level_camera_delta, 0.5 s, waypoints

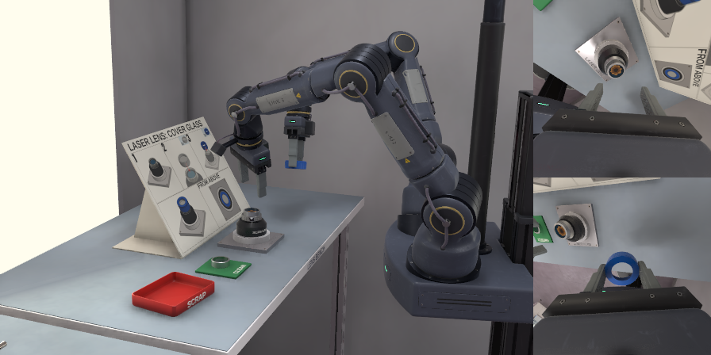R 83 402 1741, -4 97 -25, 29 25 92, 56. L -29 419 1575, 7 93 36, -56 -27 79, 68. Base. Camera 569, 0 25 97, 100 -1 0

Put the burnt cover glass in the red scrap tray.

R511533533528490497490 L498547502459534515500 B500500500
